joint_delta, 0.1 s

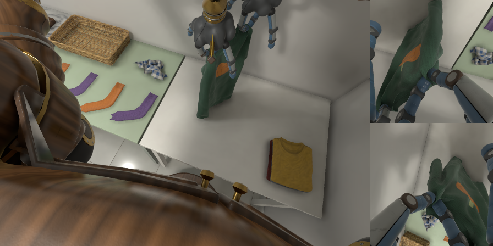R joints 20 93 -85 92 78 -89 -80, 763 24 457, 27 0 -96, -84 48 -23, 0, tips 0 -3 178, 116 0 177, 0 15 177, -115 0 177. L joints 45 108 -94 129 86 -75 58, 588 120 440, 26 0 -96, -85 48 -23, 0, tips 0 4 179, 116 0 177, 0 -14 178, -115 0 177. Torso joints 495. Base. Camera 95 24 916, 38 15 -91, 37 -93 0

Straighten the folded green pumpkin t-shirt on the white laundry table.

R510508518515505488575500t500524483i500500500m500469478r499500500 L522514518495512497401501t500476483i500500500m501533476r499500500 B500500500
